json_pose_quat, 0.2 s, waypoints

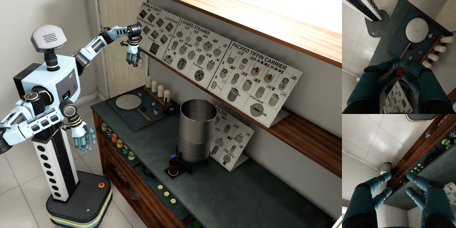R 380 -307 359, 29 0 -96, 0 100 0, 30, tips 18 -23 131, 19 23 131, -19 23 131, -19 -24 131. L 381 350 475, -7 0 -100, 13 99 0, 0, tips 18 6 130, 19 -7 130, -19 -14 131, -19 14 131. Base. Camera 947 -1140 1317, -15 77 -62, 97 23 5
{"right": {"position": [0.380, -0.307, 0.359], "rotation": [0.148, 0.000, 0.989, -0.001], "gripper": 0.030, "thumb": [0.018, -0.023, 0.131], "index": [0.019, 0.023, 0.131], "middle": [-0.019, 0.023, 0.131], "ring": [-0.019, -0.024, 0.131]}, "left": {"position": [0.381, 0.350, 0.475], "rotation": [0.037, -0.066, -0.997, 0.000], "gripper": 0.000, "thumb": [0.018, 0.006, 0.130], "index": [0.019, -0.007, 0.130], "middle": [-0.019, -0.014, 0.131], "ring": [-0.019, 0.014, 0.131]}, "base": [0.000, 0.000, 0.000]}

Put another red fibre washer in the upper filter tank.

{"right": {"position": [0.385, -0.309, 0.357], "rotation": [0.146, 0.000, 0.989, 0.000], "thumb": [0.018, -0.024, 0.131], "index": [0.019, 0.024, 0.131], "middle": [-0.019, 0.024, 0.131]}, "left": {"position": [0.387, 0.347, 0.474], "rotation": [0.039, -0.065, -0.997, -0.001], "thumb": [0.018, 0.005, 0.130], "index": [0.019, -0.004, 0.129], "middle": [-0.019, -0.009, 0.129], "ring": [-0.019, 0.009, 0.129]}, "base": [0.036, -0.039, -0.031]}
